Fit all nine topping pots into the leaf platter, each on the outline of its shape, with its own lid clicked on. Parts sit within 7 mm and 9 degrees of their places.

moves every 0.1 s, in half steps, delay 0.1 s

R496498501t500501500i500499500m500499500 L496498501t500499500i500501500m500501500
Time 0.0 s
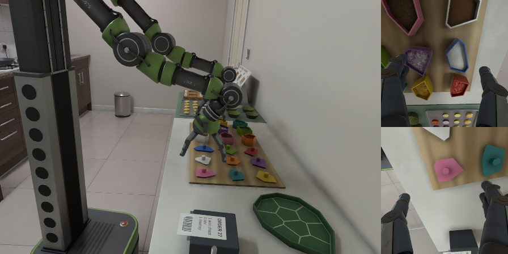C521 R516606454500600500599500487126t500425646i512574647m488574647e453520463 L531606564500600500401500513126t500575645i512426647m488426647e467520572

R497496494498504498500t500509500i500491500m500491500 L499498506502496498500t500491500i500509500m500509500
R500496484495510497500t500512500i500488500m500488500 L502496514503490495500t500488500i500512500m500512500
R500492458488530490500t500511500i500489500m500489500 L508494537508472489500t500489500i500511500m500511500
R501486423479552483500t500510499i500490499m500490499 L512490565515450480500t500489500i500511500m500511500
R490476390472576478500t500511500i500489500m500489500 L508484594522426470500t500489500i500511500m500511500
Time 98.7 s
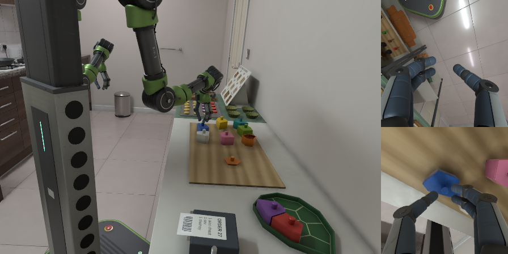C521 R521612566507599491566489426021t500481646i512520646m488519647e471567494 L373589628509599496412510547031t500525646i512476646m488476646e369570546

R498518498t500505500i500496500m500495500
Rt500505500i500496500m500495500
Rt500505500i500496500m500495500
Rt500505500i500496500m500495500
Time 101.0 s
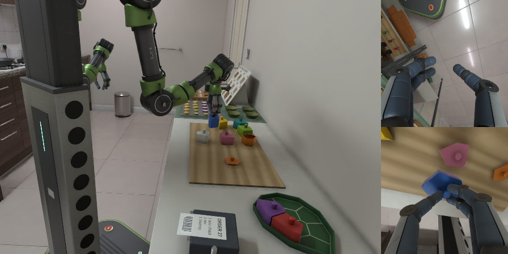C521 R534593538503600490529490405005t500490645i512513646m488510646e469568485 L373589628510599496412511547031t500525646i512476646m488476646e369570546

R569498350498568500500
R569500350498568498500
R569500348498568498500
R567500348498568498500
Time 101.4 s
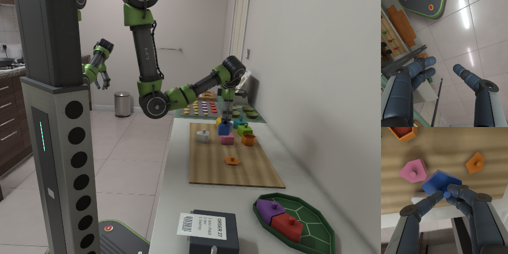C521 R546593514498599490490490401005t500490645i512513646m488510646e468569481 L373589628510599496412510547031t500525645i512476646m488476646e369570546

R569500348498566500500
R569500348498566500500
R569500348496568500500
R569498346496568498500
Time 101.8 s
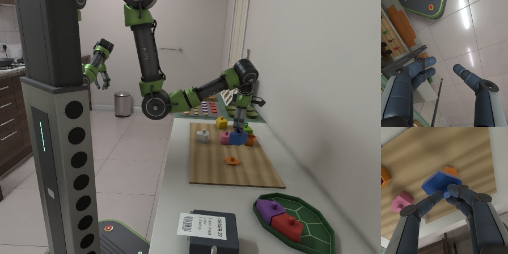C521 R557593489494599491454490412005t500490645i512513646m488510646e473568478 L373589628510599496412510547031t500525646i512476646m488476646e369570546

R569498346496568498500
R569498346498568498500
R569498346498568498500
R569498346498568500500
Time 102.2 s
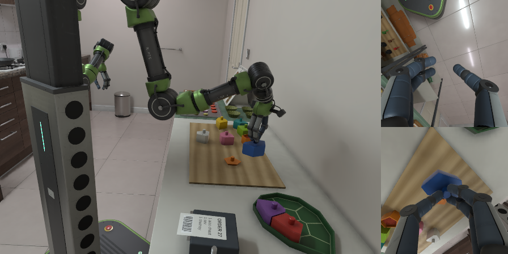C521 R569593464491599494424489436005t500490645i512513646m488510646e481566472 L373589628509599496412510547031t500525646i512476646m488476646e369570546

R567498346498568500500i500492497
R567498348498566500500
R565498350496566498500
R557500366496558498500
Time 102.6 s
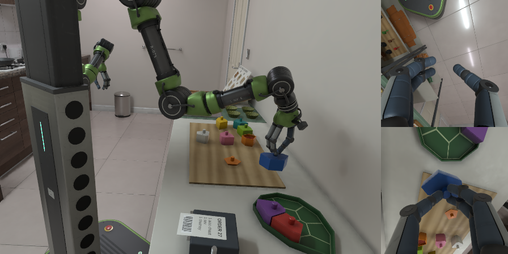C521 R580593439489599497405488470005t500490645i512513646m488510646e493561464 L373589628509599496412510547031t500525646i512476646m488476646e369570546

R545504394496546498500
R530514428498530498500
R516530460498518498500
R506540484
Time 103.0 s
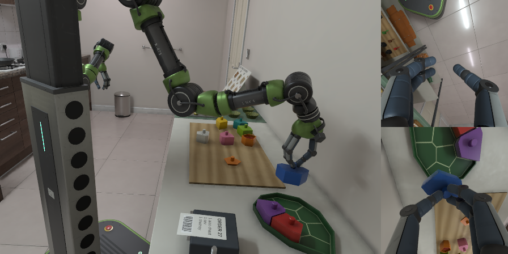C521 R587596425489599499401488491005t500490645i512513646m488510646e499557458 L373589628509599496412510547031t500525645i512476646m488476646e369570546

R500536496
R498524498
hold
hold
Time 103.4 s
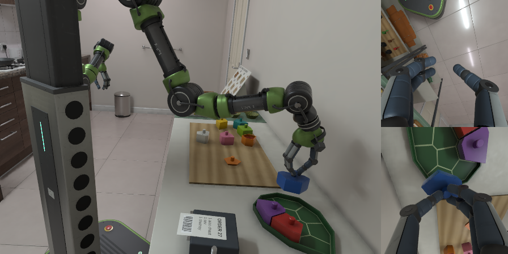C521 R587601424489599499401489493005t500490645i512513646m488510646e498558458 L373589628509599496412510547031t500525646i512476646m488476646e369570546

R496498500
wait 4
R496498502
hold
hold
